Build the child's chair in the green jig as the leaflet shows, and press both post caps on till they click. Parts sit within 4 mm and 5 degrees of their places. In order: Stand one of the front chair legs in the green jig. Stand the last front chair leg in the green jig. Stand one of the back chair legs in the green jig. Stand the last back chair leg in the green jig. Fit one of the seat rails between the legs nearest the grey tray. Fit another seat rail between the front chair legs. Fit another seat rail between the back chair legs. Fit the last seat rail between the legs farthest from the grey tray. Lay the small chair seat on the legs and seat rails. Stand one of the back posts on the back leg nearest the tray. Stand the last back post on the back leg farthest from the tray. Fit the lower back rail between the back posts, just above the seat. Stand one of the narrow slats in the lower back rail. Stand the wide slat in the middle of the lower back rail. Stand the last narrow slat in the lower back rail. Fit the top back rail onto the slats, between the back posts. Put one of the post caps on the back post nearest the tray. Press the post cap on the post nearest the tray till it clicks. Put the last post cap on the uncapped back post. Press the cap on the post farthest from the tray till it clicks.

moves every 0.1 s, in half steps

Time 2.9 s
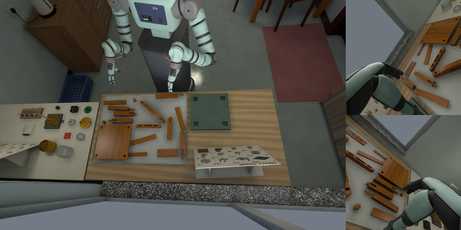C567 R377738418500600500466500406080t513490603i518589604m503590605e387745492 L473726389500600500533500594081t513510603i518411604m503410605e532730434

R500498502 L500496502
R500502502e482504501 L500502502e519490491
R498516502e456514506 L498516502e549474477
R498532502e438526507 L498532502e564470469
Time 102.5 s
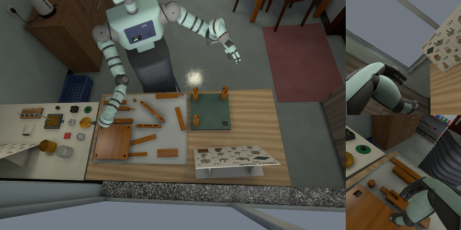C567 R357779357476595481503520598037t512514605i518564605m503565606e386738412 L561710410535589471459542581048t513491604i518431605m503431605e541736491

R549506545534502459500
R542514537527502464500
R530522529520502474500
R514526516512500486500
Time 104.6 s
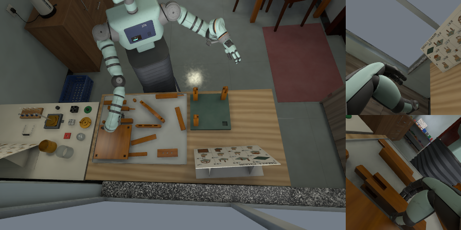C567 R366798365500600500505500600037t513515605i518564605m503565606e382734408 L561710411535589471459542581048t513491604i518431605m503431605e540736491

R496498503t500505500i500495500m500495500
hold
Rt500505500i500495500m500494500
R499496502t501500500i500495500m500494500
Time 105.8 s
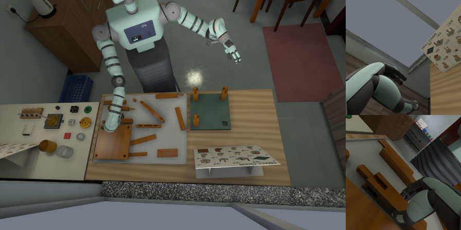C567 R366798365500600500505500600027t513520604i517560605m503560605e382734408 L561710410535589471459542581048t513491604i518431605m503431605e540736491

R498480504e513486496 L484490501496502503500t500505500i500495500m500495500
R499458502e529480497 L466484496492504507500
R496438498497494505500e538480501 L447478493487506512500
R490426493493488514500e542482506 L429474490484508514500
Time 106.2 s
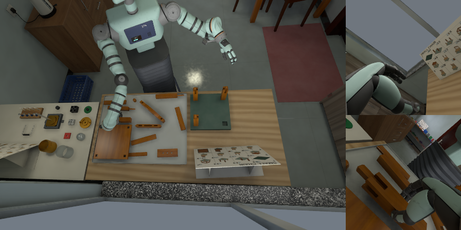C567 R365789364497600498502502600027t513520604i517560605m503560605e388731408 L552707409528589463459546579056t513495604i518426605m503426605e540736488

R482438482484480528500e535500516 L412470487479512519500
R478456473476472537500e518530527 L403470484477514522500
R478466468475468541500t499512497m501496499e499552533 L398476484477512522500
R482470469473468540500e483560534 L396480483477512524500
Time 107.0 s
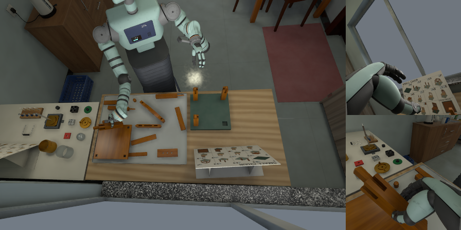C567 R359771347457575449449527582027t511520604i517559605m504560605e386748420 L506699399490572431455558568057t513495604i518426605m503426605e525746473

R512456463467466535500t502512498m500495499 L396496483475514523500
R521454464467466535500 L395498482475514523500
R528450467466466532500e445516503 L395502482475514523500
R533446470465466529500e431508494 L397506481475514523500
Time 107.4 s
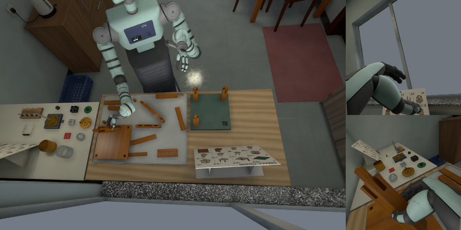C567 R365760338459547422424529558027t512520604i517559605m504560605e376753423 L483699394471554421451562561057t513495604i518426605m503426605e510754470

R540446475465464529500e437502492 L397510481475514523500
R547446479463464528500 L397514481475514523500e443534516
R555440485461464527500 L399516482475514523500e468522515
R562440493462464526500 L402520481476514521500e487512512
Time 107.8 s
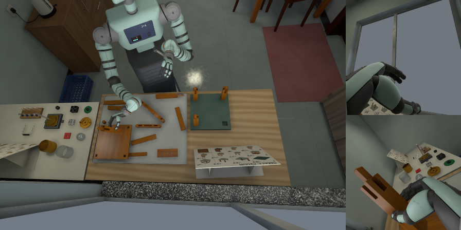C567 R377747333476516404406522527027t512520604i517559605m504560605e365754421 L459702389455533417446564554057t513495604i518426605m503426605e498761472

R567440501460464525500 L406524481478512520500e487506507
R570440509459462524500 L413526480479512519500e489502499
R573442520458462521500 L431522476484510514500e499492484
R576446528459464519500 L449514472492506507500e504482471
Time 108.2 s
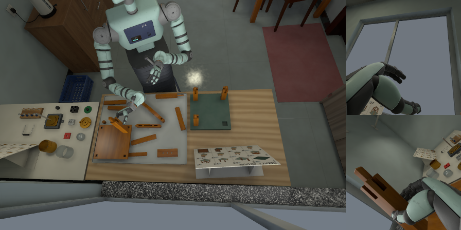C567 R394734336503484401401509495027t512520604i517559605m504560605e358751419 L441707384446516417442564550057t513495604i518426605m503426605e495762471

R578448536457464518500 L469508473496502503500e504480471
R578450545458462517500 L484502478e502484479
R579454556457462514500 L494498490e502490487
R575458563455462513500
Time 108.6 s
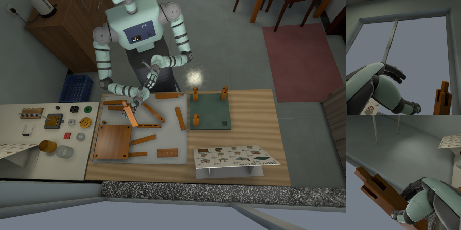C567 R413723347533456416406491468027t512520605i517559605m504560605e354747416 L437708380446515417442564550057t513495604i518426605m503426605e495758467

R570464570458464512500
R564472573461466509500
R552478565465470507500
R541482552472476506500t503512497
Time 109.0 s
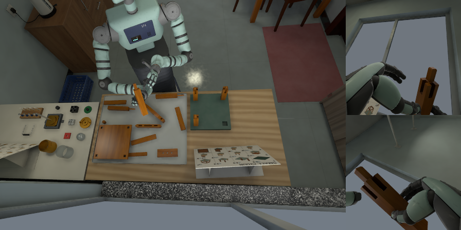C567 R427718362554440440417474451027t512520605i517559605m504560605e354745414 L437708380446515417442564550057t513495604i518426605m503426605e495758467

R529486540480484503500 L501498503
R519488525486490502500
R509492514
R502494505497498501500
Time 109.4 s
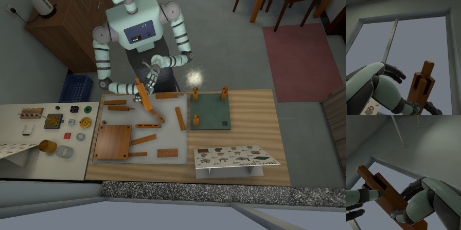C567 R431717367558436449420469448027t514519604i517559605m504559605e355744413 L438708380446515417442564550057t513495604i518426605m503426605e495758467

hold
hold
Rt500512497i501493499m500496499
hold
R501496503 L503498504
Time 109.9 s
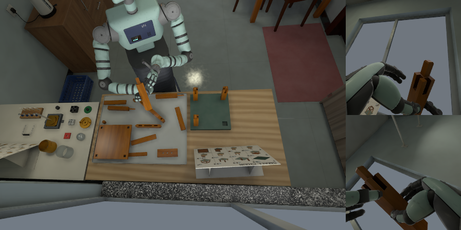C567 R430717367558436449421469448027t513520604i518560605m504560605e355744413 L438708380446515417442564550057t513495604i518426605m503426605e495758467

L504498505
hold
hold
L498496495503502504500e503492490
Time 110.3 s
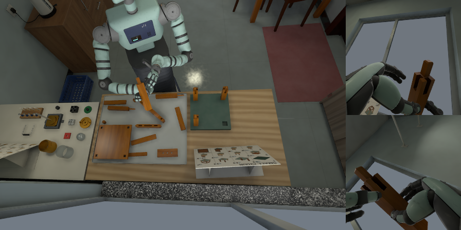C567 R431717367558436449421469448027t513519604i518559605m504560605e355744413 L438708380446515417442564550057t513495604i518426605m503426605e496759467

L493496487506502505500e506486480
L488498480507502504500e502480474
L484500474505502503500e495482475
L483500476e488488480
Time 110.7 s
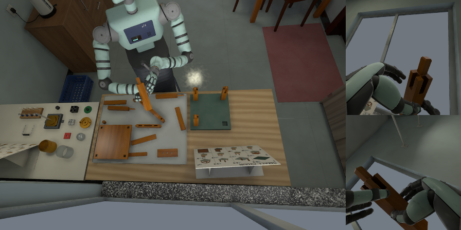C567 R431717367558436449421469448027t513519604i518559605m504560605e355744413 L436709375444517419441560554057t513495604i518426605m503426605e495755462

L485500481e486492484
L487500486e490494488
L491500491
hold
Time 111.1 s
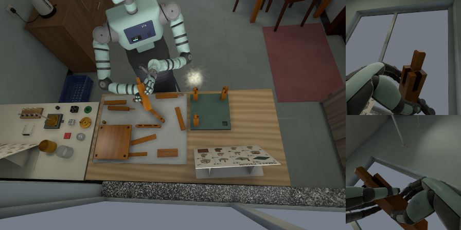C567 R430717367558436449421469448027t513519604i518559605m504560605e355744413 L433709371444517419441560554057t513495604i518426605m503426605e493754460

hold
L501496503
hold
Lt500496500i500502500m500503500
Lt500494500i500505500m500505500
hold
Lt500495500i500505500m500505500
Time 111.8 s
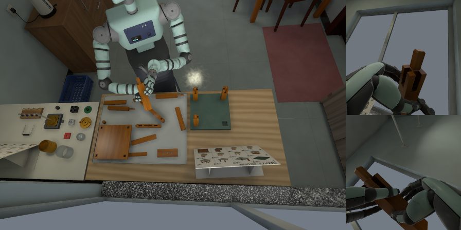C567 R431717367558436449421469448027t513519604i518559605m504560605e355744413 L433709371444517419441560554049t513491604i518430605m503430606e493754459

Lt500496500i500505500m500505500
Lt499496500i500505500m500505500
Lt499496500i500505500m500505500
Lt500496500i500505500m500506500
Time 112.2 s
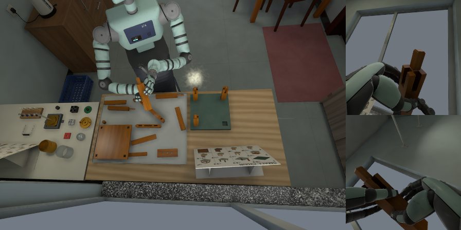C567 R431717367558436449421469448027t513519604i518559605m504560605e355744413 L433709371444517419441560554040t513487604i518434605m503434606e493754459

Lt500496500i500505500m500506500
Lt500496500i500505500m500506500
Lt500496500i500505500m500506500
Lt500496500i500505500m500501500
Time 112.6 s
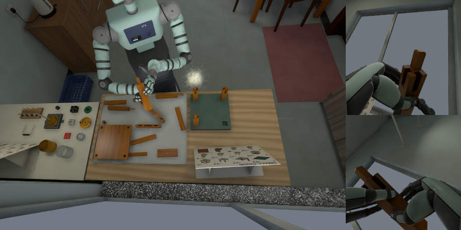C567 R431717367558436449421469448027t513519604i518559605m504560605e355744413 L433709371444517419441560554030t513483605i518440605m504441606e493754459

Lt500499500i500501500m500502499
Lt501487497i500508498m500505498
Lt502475492i499515495m500510496
Lt503468488i499520493m500512496
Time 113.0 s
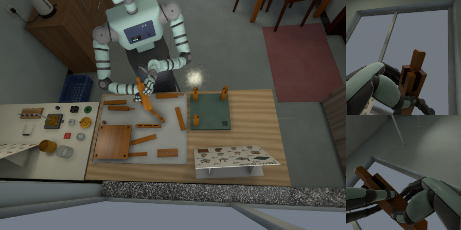C567 R430717367558436449421469448027t513519604i519559605m504560605e355744413 L433709371444517419441560554027t513482604i518442605m503442605e493754459

hold
Lt503469488i499521492m501513495
hold
hold
Rt501509498i499494499m500497499
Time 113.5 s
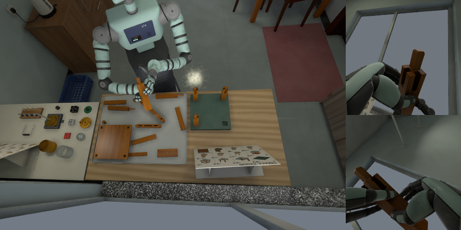C567 R431717367558436449421469448027t513519604i518559605m504560605e355744413 L433709371444517419441560554026t513481604i516442605m504442605e493754459

Rt500503500i500498500m500499500
Rt500499500i500501500m500501500
Rt500499500i500501500
Rt500498500i500502500m500502500
Rt500498500i500503500m500503500
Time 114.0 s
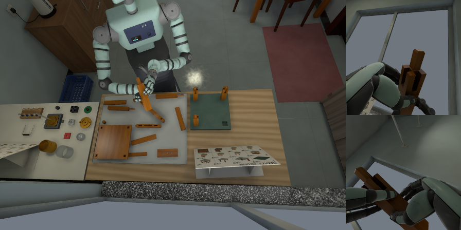C567 R430717367558436449421469448031t513517605i518561606m503561606e355744413 L433709371444517419441560554026t513481604i516442605m504442605e493754459

Rt500495500i500506500m500506500
Rt500492500i500508500m500508500
hold
Rt500496500
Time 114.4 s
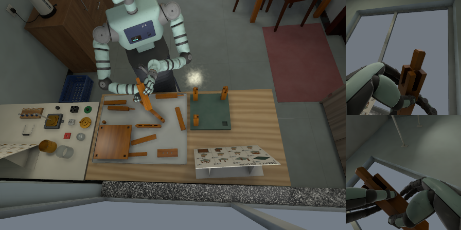C567 R431717367558436449421469448047t512509605i518569606m503569606e355744413 L433710371444517419441560554026t513481604i516442605m504442605e493754459

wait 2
Ri499500500
hold
R498498504
R493506510
R485514517
R477520522
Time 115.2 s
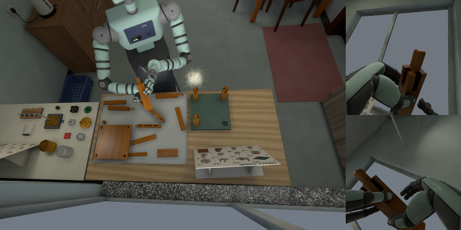C567 R429719369558437449421469448047t512509605i517569606m503570606e353745414 L433710371444517419441560554026t513481604i516442605m504442605e493754459

R477524524
R480520521
R486512515
R494504508 Lt502469488m500512496
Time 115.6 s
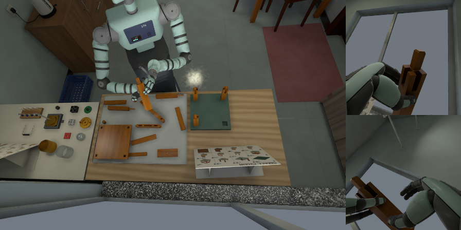C567 R424724373558437449421469448047t512509605i517569606m503570606e349748417 L432709371444517419441560554026t513481604i516442605m504442605e493754459

R500500504
hold
hold
L516492499501498503500
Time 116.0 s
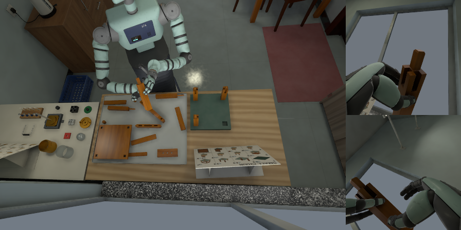C567 R424724373558436449421469448047t512509605i517569606m503570606e349748418 L433710371444517419441560554026t512481604i516442605m503442605e493754459

L535486498504494505500e520490497
L559480494508488506500e528486494
L580476489512484508500e526488498
L595480486513482509500e526492502
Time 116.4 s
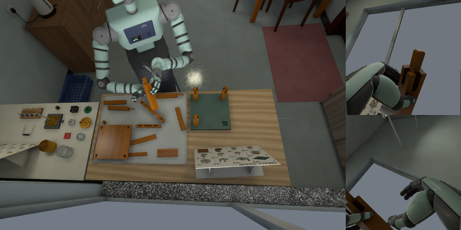C567 R424724373558436449421469448047t512509605i517569606m503570606e349748418 L445706368449519416433553552026t512481604i516442605m503442605e498752459

L602486485514480512500e527492505
L608500483516480513500e528496507
L608510483517480511500e527498509
L608518483515478510500e524498510
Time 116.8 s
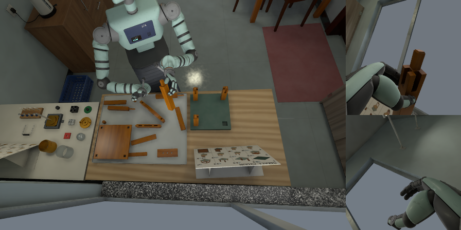C567 R424724373558436449421469448047t512509605i517569606m503570606e348748418 L469707364460526412422541548026t512481604i516442605m503442605e504751461

L606522482514478512500e523496512
L603528483514480512500t501469488i501522492e521496511
L600534484515480510500e520496510
L598540485515480510500e519496507
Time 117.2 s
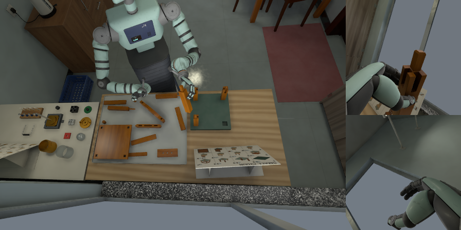C567 R424724373558436449421469448047t512509605i517569606m503570606e348748418 L493714360471533410412529539026t511481604i517443605m503442606e510750464

L598544485515480510500e519494507
L595548486515480510500t504469488i500520493m500513495e517494506
L593550485513482509500e514492503
L590556486513482509500e513492500
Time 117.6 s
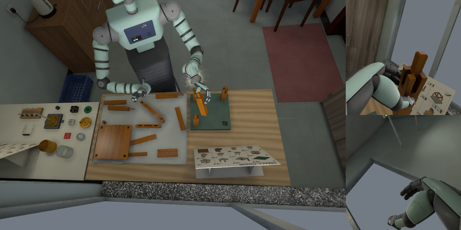C567 R424724373558436449421469448047t512509605i517569606m503570606e348748418 L515726356481541411406517529026t509481604i520444605m503441606e514748465

L586560486513482509500e513490497
L583564487513484509500t506468488i497518493e510488494
L581568487512484508500e506486492
L576570487512484508500e505482487
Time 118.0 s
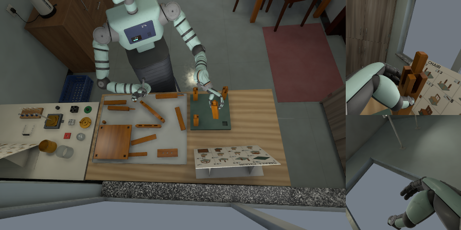C567 R424724373558436449421469448047t512509605i517569606m503570606e348748418 L534741352488549414402508518026t510481604i519443605m503442606e516746465

L574574486512484506500e503480481
L571576489511486505500e499478475
L561572491510488507500t507468488i499520493e496476473
L543564495507490504500e491478473
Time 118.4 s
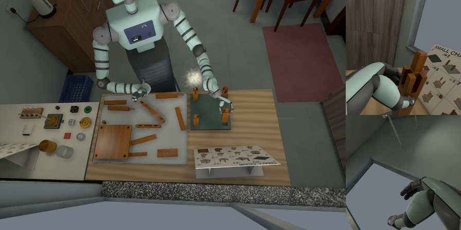C567 R424724373558436449421469448047t512509605i517569606m503570606e348748418 L551759349494555417400501508026t510481604i518443605m502442606e517742461

L526558498504494502500e490486477
L509542500502498501500
L499528502
L496512503
